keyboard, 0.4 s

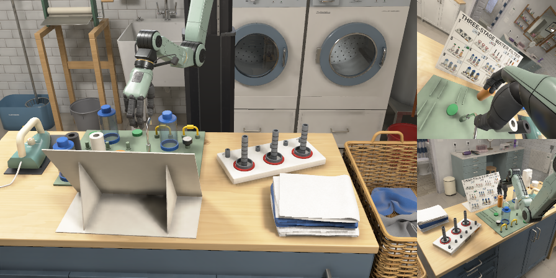R -231 665 1274, 0 100 0, -33 1 -94, 71, tips 19 11 148, 31 101 150, 8 101 149, -13 49 80. Camera 1725, -1 51 86, 100 2 0

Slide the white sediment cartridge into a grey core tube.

> a91 f12 w14 e7
